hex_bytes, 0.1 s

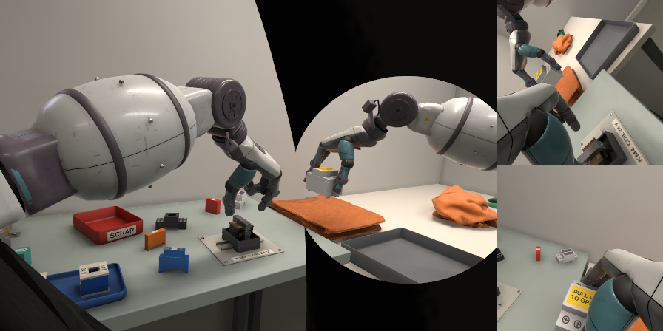R 213 165 765, -30 94 -17, -51 -1 86, 77, tips 21 10 153, 29 110 158, 5 104 154. L 10 199 614, -18 93 32, -86 0 -51, 38, tips 22 -17 153, 21 -98 154, 8 -54 93. Base. Camera 301, 1 18 98, 100 -6 0

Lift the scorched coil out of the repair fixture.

8008008008008008007A98008008008008008008008008008067F48BD800800800BA37F47F5800800819800800800800800800800
